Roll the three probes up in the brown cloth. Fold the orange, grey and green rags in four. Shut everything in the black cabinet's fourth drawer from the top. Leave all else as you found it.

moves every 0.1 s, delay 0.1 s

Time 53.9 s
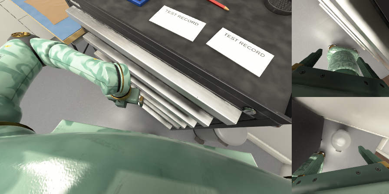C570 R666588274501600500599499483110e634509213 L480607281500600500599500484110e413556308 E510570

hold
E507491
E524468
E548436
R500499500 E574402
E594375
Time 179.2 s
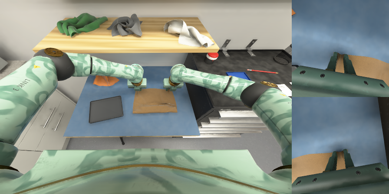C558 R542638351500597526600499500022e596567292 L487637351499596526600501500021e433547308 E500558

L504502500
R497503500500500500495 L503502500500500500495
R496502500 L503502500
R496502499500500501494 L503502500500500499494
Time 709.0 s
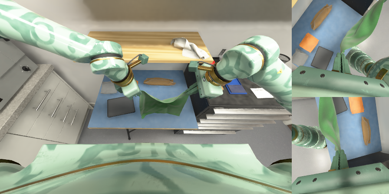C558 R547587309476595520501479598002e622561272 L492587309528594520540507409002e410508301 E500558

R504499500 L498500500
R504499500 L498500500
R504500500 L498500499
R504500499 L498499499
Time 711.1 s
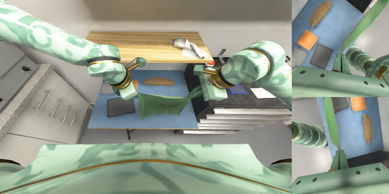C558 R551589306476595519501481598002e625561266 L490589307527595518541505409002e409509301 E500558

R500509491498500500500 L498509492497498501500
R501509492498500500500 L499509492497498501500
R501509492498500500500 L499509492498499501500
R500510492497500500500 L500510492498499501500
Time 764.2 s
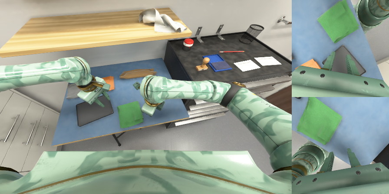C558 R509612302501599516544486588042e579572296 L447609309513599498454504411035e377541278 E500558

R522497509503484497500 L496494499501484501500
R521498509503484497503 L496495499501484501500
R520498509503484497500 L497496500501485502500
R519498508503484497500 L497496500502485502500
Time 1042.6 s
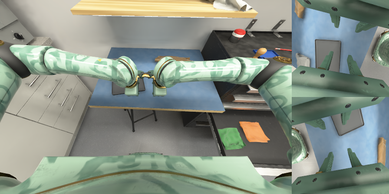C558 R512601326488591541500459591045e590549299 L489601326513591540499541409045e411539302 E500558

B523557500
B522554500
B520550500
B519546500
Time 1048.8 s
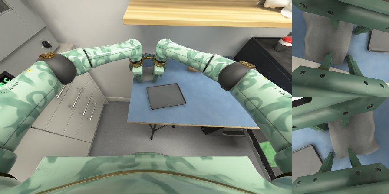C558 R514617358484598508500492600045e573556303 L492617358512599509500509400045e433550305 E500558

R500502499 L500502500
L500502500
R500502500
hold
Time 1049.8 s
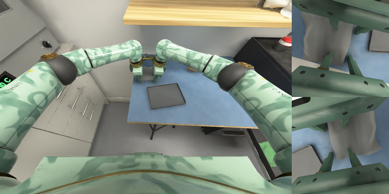C558 R514618359484598507500493600041e572556303 L492617359512599509500509400045e434550306 E500558

R500501504502500500500
R500501505502500500493
R500502505502500500500
R500501504502500500495
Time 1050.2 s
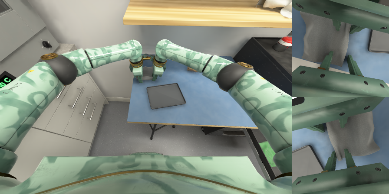C558 R514618360485598509500491600028e572556303 L492617359512599509500509400045e434550306 E500558

hold
R500501503501500501496
R500502504501500501500
R500501504501500500495
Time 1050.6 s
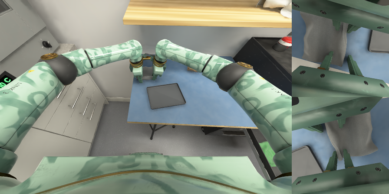C558 R514618361484598511500489599021e572556303 L492617359512599509500509400045e434550306 E500558

hold
R500502502501500500497
R500502502
R500501503501500500493
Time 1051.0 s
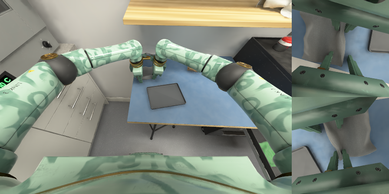C558 R514618362484598512500488599015e571556303 L492617359512599509500509400045e434550306 E500558

R500502503500500500493
R500502502
hold
hold
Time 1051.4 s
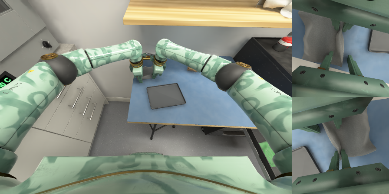C558 R514618363484598512500488599009e571556303 L492617359512599509500509400045e434550306 E500558

R500502501
hold
hold
R500501501
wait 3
R499498501501500502500
R498495502503500504500
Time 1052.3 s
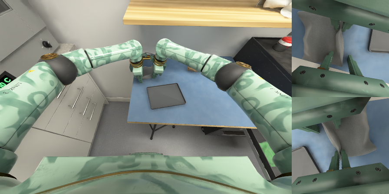C558 R514617363484598512500488599008e570556303 L492617359512599509500509400045e434550306 E500558

R497491502505499507500
R496488503505499508495
R496489503504499507500
R496492502503499506500
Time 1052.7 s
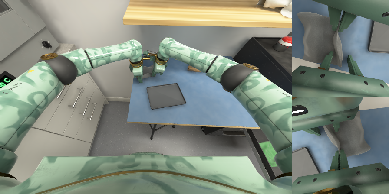C558 R513613364475595518500481598004e575557302 L492617358512599509500509400045e434550306 E500558

R498496501
R500498500501500501500
hold
R500500500
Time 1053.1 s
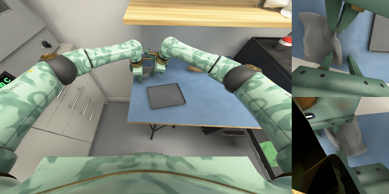C558 R512612364471594520500479598004e578557301 L492617358512599509500509400045e434550306 E500558

hold
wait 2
L500502500500500499493
L500502502
L500502504501500499487
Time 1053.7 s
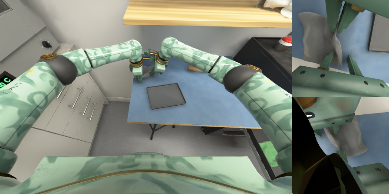C558 R512612364471594520500479598004e578557301 L492617359512599509500509400038e433550305 E500558

L500502504
L499501503501499500495
L499502503
L500502503501500500496
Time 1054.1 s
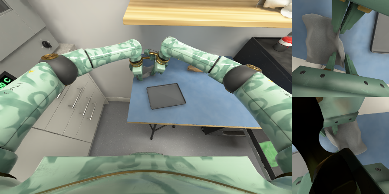C558 R512612364471594520500479598004e578557301 L492617360513599510501510401027e434550305 E500558

hold
L499502502501500500496
L499502503
L499502502500500500497
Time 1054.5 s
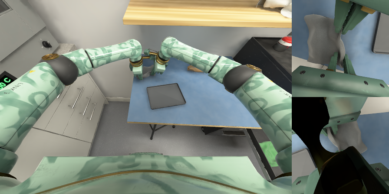C558 R512612364471594520500479598004e578557301 L492617361513599511500512401019e434551305 E500558

L500502502
L500502501501500500497
L500502501
L499502502500500500493
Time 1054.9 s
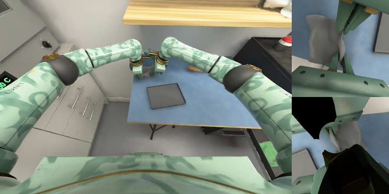C558 R512612364471594520500479598004e578557301 L492617362513598512501512401014e435551306 E500558

L500502503500500501493
hold
L499502501500500500500
hold
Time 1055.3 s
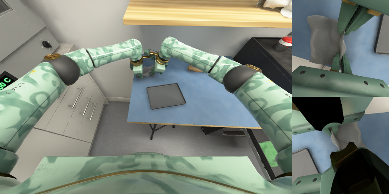C558 R512612365471594520500479598004e578557301 L492617363512598512500512401008e436551306 E500558

hold
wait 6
R500499500500500499500 L499500501501500500500
R500499500501500498500 L499498501502500500500
R501498500501500497500 L499495501503500501500
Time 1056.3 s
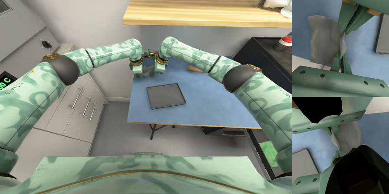C558 R512612365472594520500479598004e577557301 L492617363513598513500513401007e435551306 E500558

R502496500501500497500 L499492501505500501500
R501495499502501497500 L499490501506500500500
R500495499503501497500 L499490502506500499500
R501494500504501497500 L499491502506501499500
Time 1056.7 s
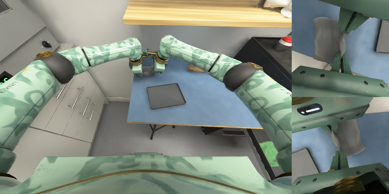C558 R512610364476594523500476597004e577556302 L492614364512597520500520402006e432549306 E500558

R501494500504501497500 L499491502506501499500
R500494500504500497500 L499492501505500499500
R500495500 L499494501503500500500
R500497500501500499500 L500497501502500500500
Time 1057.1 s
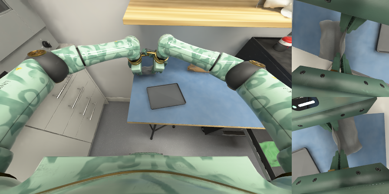C558 R512608365480594528499471596004e578554302 L491610364514595528500528404006e428548305 E500558

hold
R500500499
hold
hold
hold
R500500499
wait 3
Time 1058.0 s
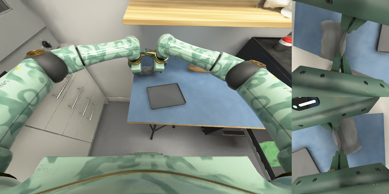C558 R513608365481594528499471596004e578554302 L491610365514595529500529404006e428547305 E500558

R500502499499501499500 L500499499499500499500
R500505498497501498500 L500499499499501498500
R501507498494501498500 L500499499499501497500
R502507498493501497500 L502499499498501497500
R501506498493501497500 L503499499498501496500
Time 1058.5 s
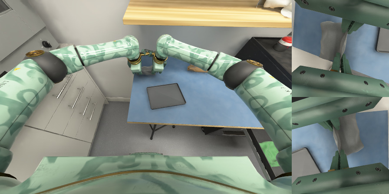C558 R513610364483596524500476597004e576554303 L492610365516595527500528404006e427548305 E500558

R501505498494501497500 L503500499498501494500
R501503499495500497500 L502500500498501494500
R501501500497500498500 L502500501499501495500
hold
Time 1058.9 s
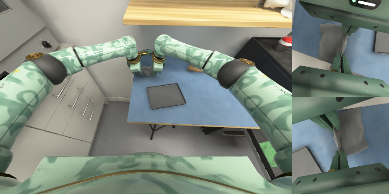C558 R513612364487598515500485599004e571554304 L493610365523594524500524403006e426549305 E500558

hold
hold
hold
R500500498499500500510
R500500496497500500519
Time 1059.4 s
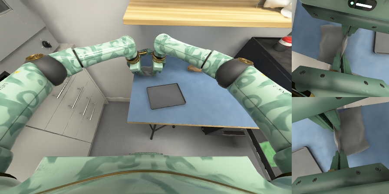C558 R513613364488598514500486599004e570553304 L493610365526594524501524403006e425550304 E500558

R500499495497500500500
R501499495498500500509
R501499494498500500500
R501500494499500500510
